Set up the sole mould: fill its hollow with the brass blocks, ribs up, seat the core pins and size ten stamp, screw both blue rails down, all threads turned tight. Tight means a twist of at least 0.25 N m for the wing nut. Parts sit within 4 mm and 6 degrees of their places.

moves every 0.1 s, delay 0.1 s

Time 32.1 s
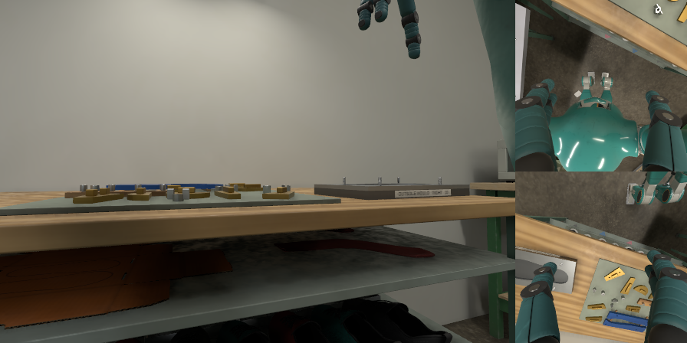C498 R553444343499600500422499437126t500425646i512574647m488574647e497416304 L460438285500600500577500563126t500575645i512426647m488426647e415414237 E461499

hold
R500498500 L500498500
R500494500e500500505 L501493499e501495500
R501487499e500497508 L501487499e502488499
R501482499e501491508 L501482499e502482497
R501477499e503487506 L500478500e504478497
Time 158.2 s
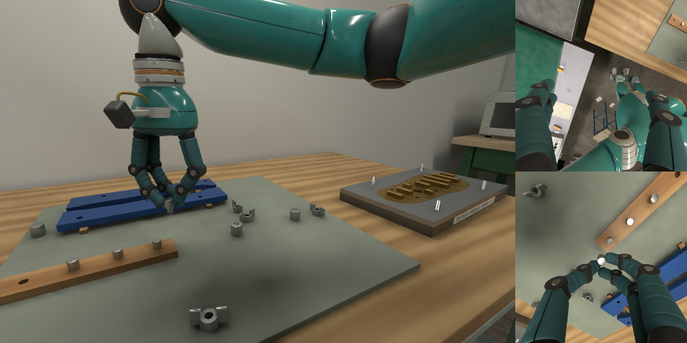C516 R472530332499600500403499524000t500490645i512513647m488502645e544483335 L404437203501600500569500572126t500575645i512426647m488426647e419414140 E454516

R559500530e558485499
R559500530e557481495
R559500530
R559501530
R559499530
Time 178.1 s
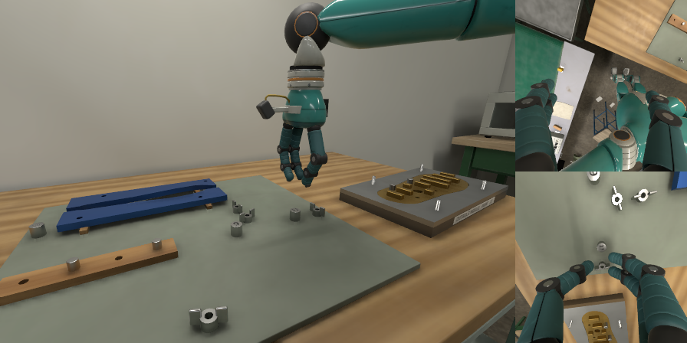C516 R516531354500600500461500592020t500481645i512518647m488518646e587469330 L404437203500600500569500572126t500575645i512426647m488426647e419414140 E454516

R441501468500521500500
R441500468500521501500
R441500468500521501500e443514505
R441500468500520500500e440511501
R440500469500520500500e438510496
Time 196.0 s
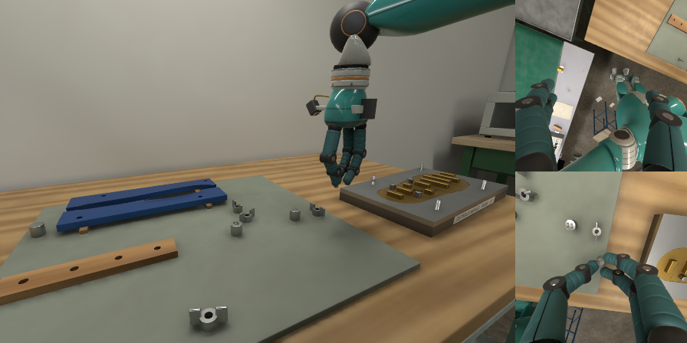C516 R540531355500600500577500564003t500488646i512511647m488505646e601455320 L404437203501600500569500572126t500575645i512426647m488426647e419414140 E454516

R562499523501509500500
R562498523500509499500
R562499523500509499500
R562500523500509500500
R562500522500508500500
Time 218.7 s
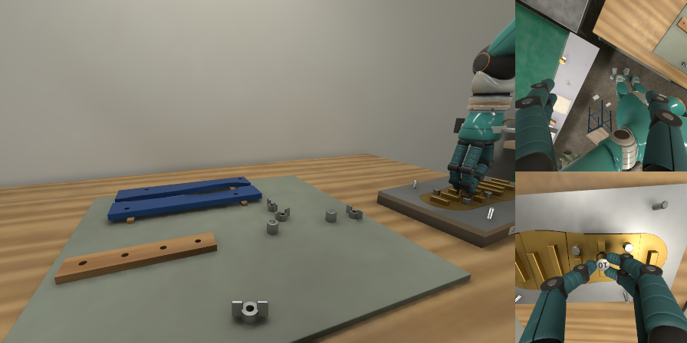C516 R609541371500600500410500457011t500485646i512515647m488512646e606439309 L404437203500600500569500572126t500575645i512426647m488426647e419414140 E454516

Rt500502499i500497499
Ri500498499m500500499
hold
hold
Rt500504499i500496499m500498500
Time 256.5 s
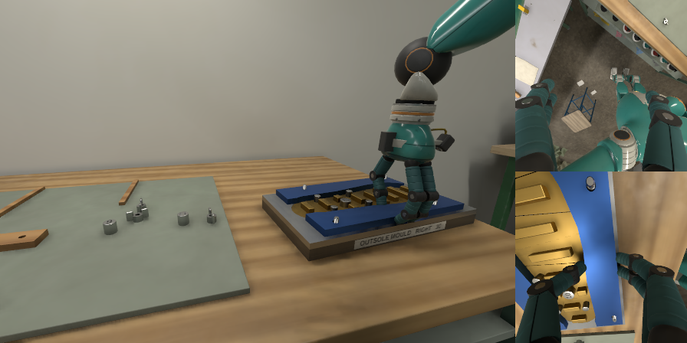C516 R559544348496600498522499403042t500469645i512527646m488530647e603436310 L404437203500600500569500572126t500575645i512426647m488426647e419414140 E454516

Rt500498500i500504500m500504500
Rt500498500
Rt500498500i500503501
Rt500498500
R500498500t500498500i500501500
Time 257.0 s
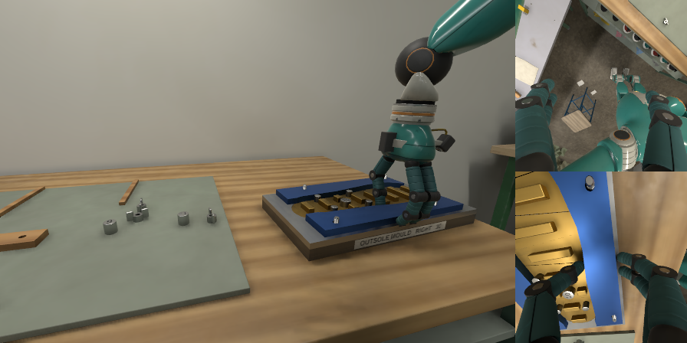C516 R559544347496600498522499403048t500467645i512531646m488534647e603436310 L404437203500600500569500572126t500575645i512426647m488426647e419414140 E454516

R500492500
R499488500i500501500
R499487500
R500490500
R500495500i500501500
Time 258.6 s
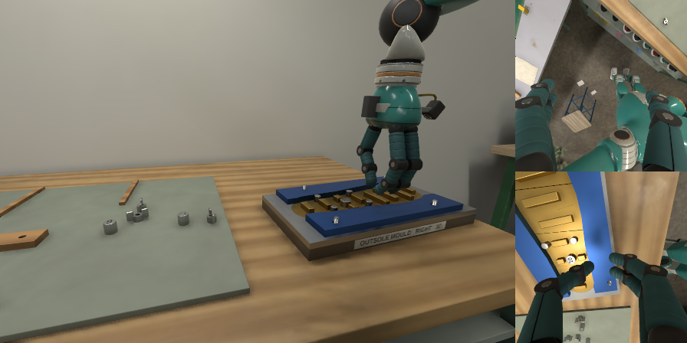C516 R547530343496600499520499402022t500481644i512519646m488520646e602431307 L404437203500600500569500572126t500575645i512426647m488426647e419414140 E454516

R443501480499504500500t500505499i500496499m500496499
R445500481500505500500t500496502i500502501m500502501e486580539
R442500480501505500500e467576536
R438501478500504499500e448563534
R437500477500504499500e437547528
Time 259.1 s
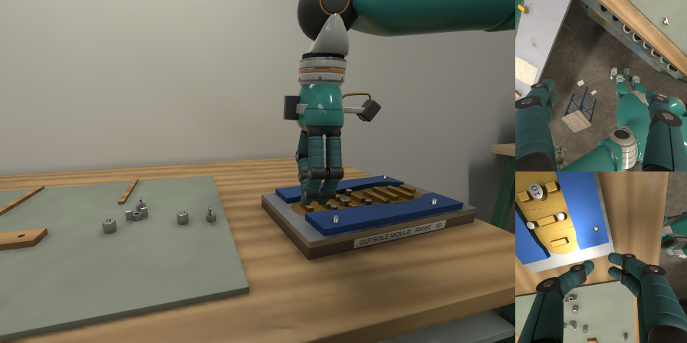C516 R516530332497600499513500401020t500481645i512518646m488518646e595467326 L404436203500600500569500572126t500575645i512426647m488426647e418414140 E454516

R437501477500504499500e431536521
R437500477500504499500
R438500477500504500500e430518507
R438501477500504500500e432504502
R438500478500504500500e433500497
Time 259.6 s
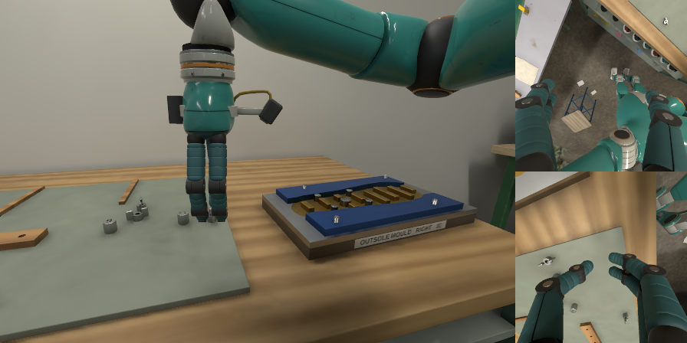C516 R483530320499600499505499400022t500480645i512519646m488519647e559486335 L404436203500600500569500572126t500575645i512426647m488426647e419414140 E454516

R437500478501504500500e434496492
R438501478500504500500e437492487
R438499479501505500500e439491482
R439500478501505500500
R443502479500504500500
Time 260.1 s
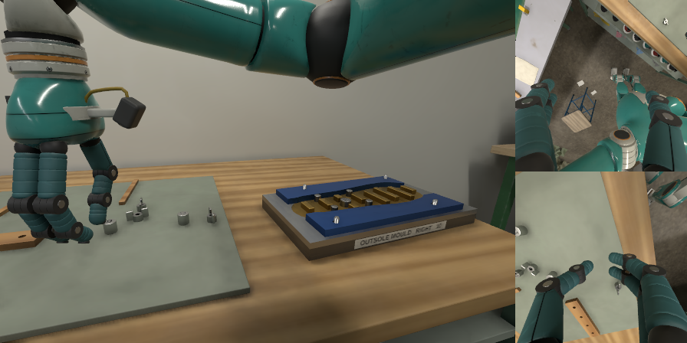C516 R449530308501600500497500400022t500480645i512519646m488519647e523483330 L404437203500600500569500572126t500575645i512426647m488426647e419414140 E454516

R449501482500503501500
R460510487500502501500
R470521490500502501500
R482525494
R492520498
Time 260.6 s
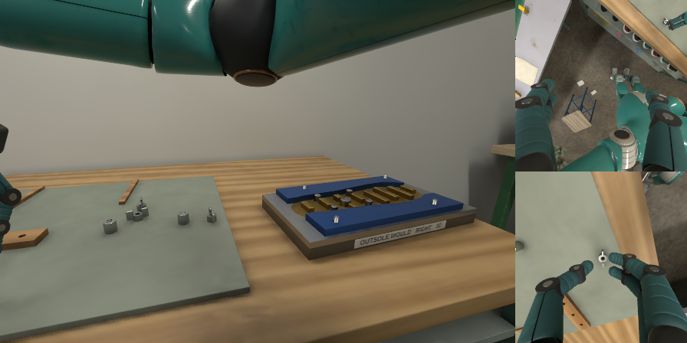C516 R427536299501600500492500400022t500480645i512519646m488519647e500483315 L404437203500600500569500572126t500575645i512426647m488426647e419414140 E454516

R498512500
R500505500
hold
hold
hold
R499504502500503500500
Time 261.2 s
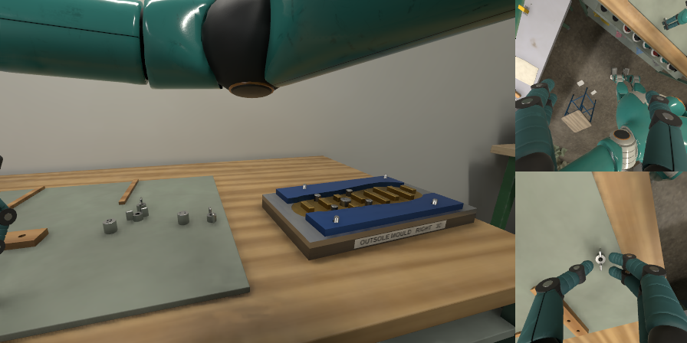C516 R426540299500600500492500400022t500480645i512519646m488519647e499486313 L404436203500600500569500572126t500575645i512426647m488426647e419414140 E454516

R498509503500506500500
R498513502500506500500
R499515501
R500514500
R500511500
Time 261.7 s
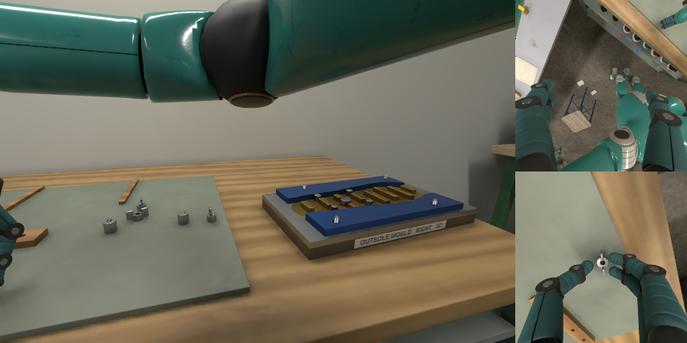C516 R425546300500600500485500401022t500480645i512519646m488519647e498488312 L404436203500600500569500572126t500575645i512426647m488426647e419414140 E454516

hold
hold
hold
Rt500505500i500496500m500495500
hold
Rt500505500i500496500m500495500
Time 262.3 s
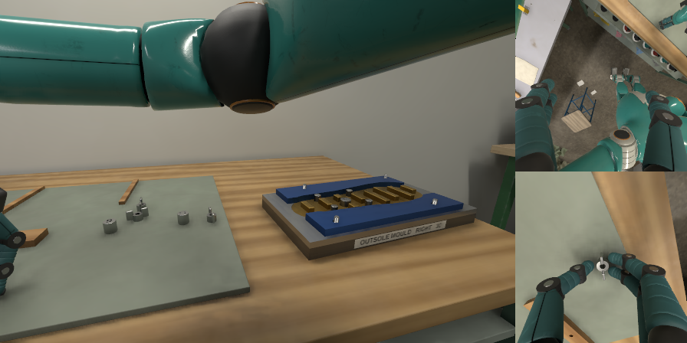C516 R425548300500600500485500401018t500482646i512517646m488517647e499490312 L404436203500600500569500572126t500575645i512426647m488426647e419414140 E454516

Rt500501500i500499500m500499500
Rt500507497i500496498m500495498
Rt500512495i500491497m500490496
R500497500t500508497i500495499m500493498
R500490500i500496499m500493497
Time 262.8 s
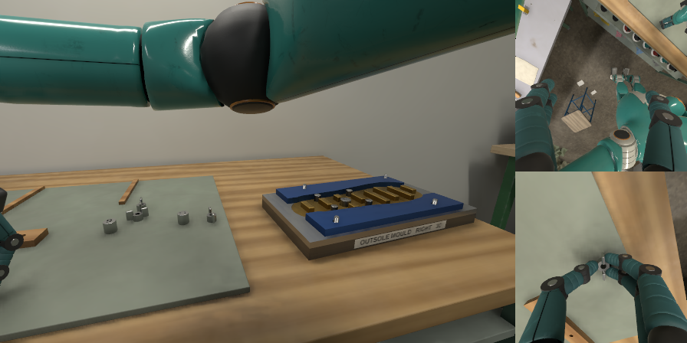C516 R425548300500600500485500401008t500488644i512512645m488513646e499490312 L404436203500600500569500572126t500575645i512426647m488426647e419414140 E454516

R500479500t500508497i500495498m500491497
R500468500t500509496i500494497m500490496
R505465501i500495498m500491497
R513469504
R524479509t500509497e520490519
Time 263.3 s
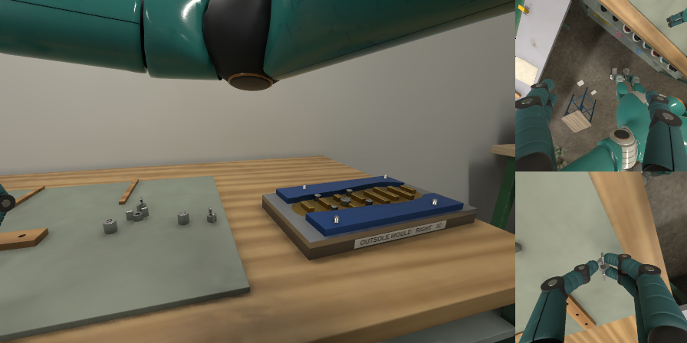C516 R426534301500600500485500401008t500488644i512512645m488513646e499484314 L404436203500600500569500572126t500575645i512426647m488426647e419414140 E454516

R534490512
R544498515
R553500518
R560500521
R562500521t500510496i500493498m500489496
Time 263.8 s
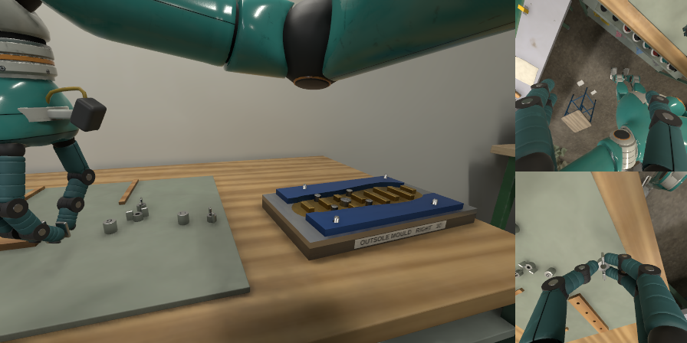C516 R452530310500600500485500401008t500488645i512512645m488513646e523484330 L404437203501600500569500572126t500575645i512426647m488426647e419414140 E454516

R562500521
R562500522
R562500522t500509496i500495498m500491496
R562500521t500506498i500497499m500493498
R562500521t500505498i500498499m500494498e567480497
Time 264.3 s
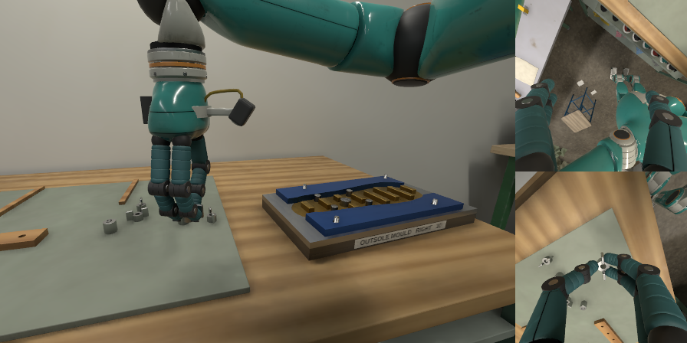C516 R485530322500600500485500401008t500488645i512512645m488513646e558481336 L404437203501600500569500572126t500575645i512426647m488426647e419414140 E454516

R562500522t500504498e567474491
R562500522m500494498e564470485
R561500521i500498499m500495498e559466479
R554499519t500505498m500494498e549463476
R545498516t500506498i500497499e536463477
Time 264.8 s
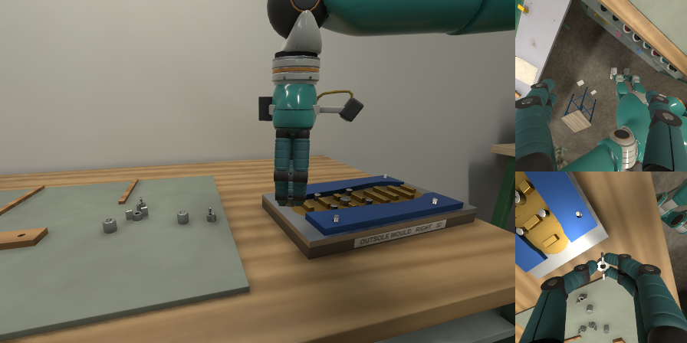C516 R517530333500600500485500401009t500487645i512512645m488513647e592463327 L404436203500600500569500572126t500575645i512426647m488426647e418414140 E454516

R532501511t500507498m500493498
R518504507i500496499
R508504503500501499500m500493497
R503502501
R501500500t500505498i500498499m500494498
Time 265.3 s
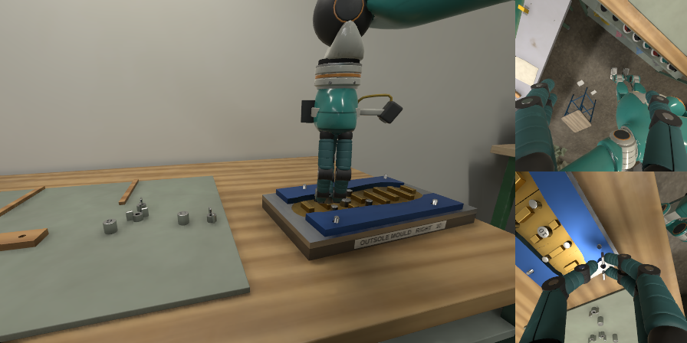C516 R527531336501600500484500401008t500487645i512512646m488513646e598456322 L404437203500600500569500572126t500575645i512426647m488426647e419414140 E454516

Rt500504498m500495498
Rt500503499i500499500
hold
Rt500504498
Ri500498499
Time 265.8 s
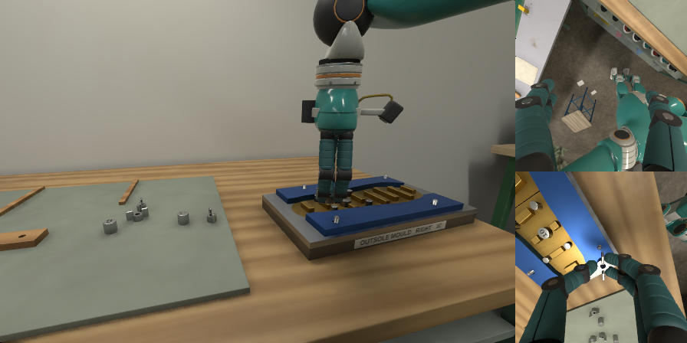C516 R527531336501600500484500401009t500486646i512512646m488513646e598456322 L404437203500600500569500572126t500575645i512426647m488426647e419414140 E454516

hold
R502503500
R507509501t500506498i500497499m500494498
R510513501t500507498
R511513501
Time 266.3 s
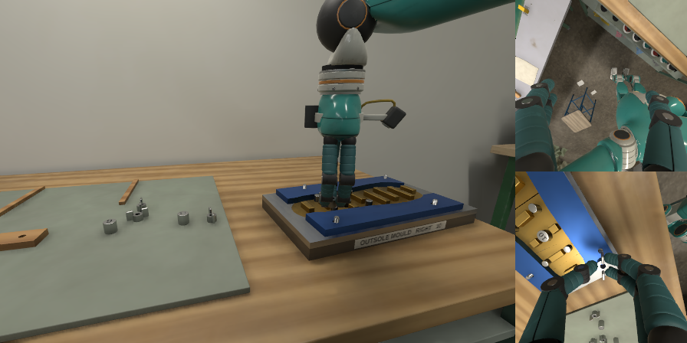C516 R529534336501600500484500401009t500487645i512512646m488513646e599455322 L404437203500600500569500572126t500575645i512426647m488426647e419414140 E454516

R508511501
R503507501t500505498
R499504500
R498503500t500504498i500498499m500495498
R499504500
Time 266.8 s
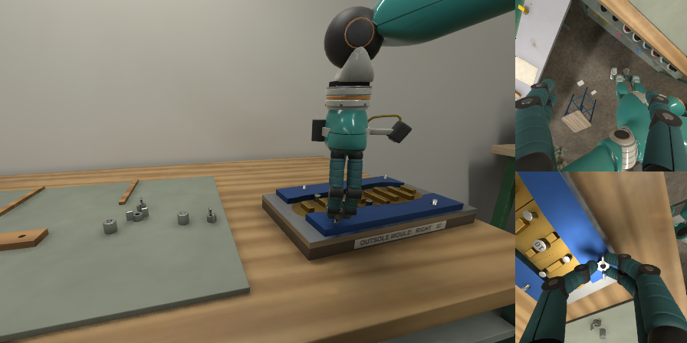C516 R531538337501600500484500401009t500487645i512512646m488513647e600455321 L404437203500600500569500572126t500575645i512426647m488426647e419414140 E454516

R500505500
R500504500
Rt500506498i500497499m500494498
Rt500509497i500495499m500492498
Rt500511496i500494498m500491497
Ri500493498
Rt500510496i500494498
R500502500t500509496i500495498m500492497
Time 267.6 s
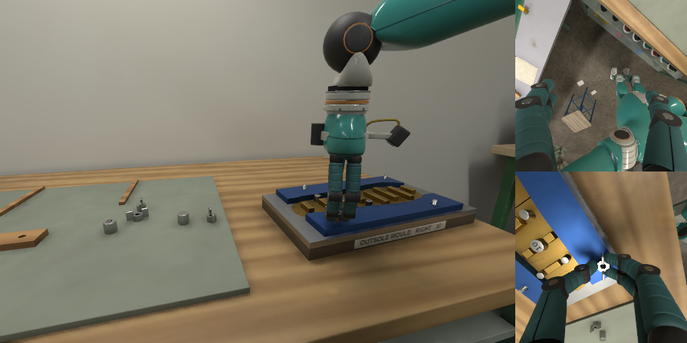C516 R531539337501600500484500401007t500487645i512511645m488512646e599456321 L404437203500600500569500572126t500575645i512426647m488426647e419414140 E454516

R500502500500505500500t500507497m500493497
R500502500500516500500i500496499m500493498
R501502500500528500500t500508497m500494498
R501502500500538501500t500509497m500493498
R500502500500546501500
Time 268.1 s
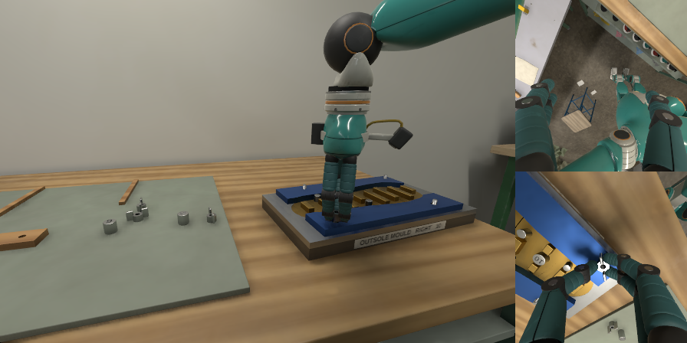C516 R531539337500600500450500414007t500488645i512511645m488513646e600456321 L404437203500600500569500572126t500575645i512426647m488426647e419414140 E454516

R500502500500551500500
R500502501500552500500t500507497
R500502501500552500500t500506497i500497499m500494498
R500502501500553500500i500498499
R500502501501553500500t500505498
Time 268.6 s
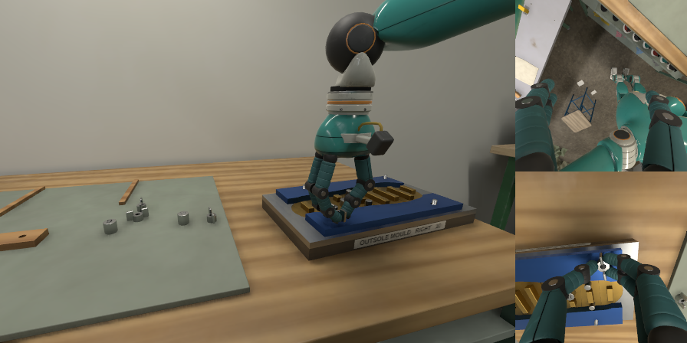C516 R531539336500600499402500480008t500487645i512511645m488513646e600455321 L404437203500600500569500572126t500575645i512426647m488426647e419414140 E454516

R500502501501548500500t500507497i500497499
R500502502500540500500t500509496i500495499m500492497
R500501502500527500500t500510496m500491497
R500498502500513500500t500511496
R501496503
